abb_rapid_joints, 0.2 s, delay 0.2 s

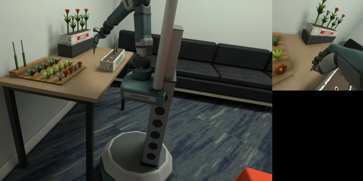R joints 37 4 123 10 24, 481 -287 923, 26 11 -96, 55 -84 5, 3, tips 15 35 124, 24 51 125, 6 57 125. Torso joints 476. Base. Camera -68 1117 1281, 11 -90 -43, -98 -18 11
MoveAbsJ [37.4,4.2,122.8,10.2,24.5], vmax, fine, tool0;
g_MoveTo 3.4;
Set_thumb [15.1,35.4,124.1];
Set_index [24.0,51.0,125.5];
Set_middle [6.2,56.7,125.1];
Set_torso [476.4];
Set_base [0.0,0.0,0.0];

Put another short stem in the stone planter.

MoveAbsJ [49.1,0.5,128.1,8.8,24.0], vmax, fine, tool0;
g_MoveTo 0.0;
Set_thumb [16.9,47.5,120.1];
Set_index [22.2,45.9,123.5];
Set_middle [5.7,50.2,122.1];
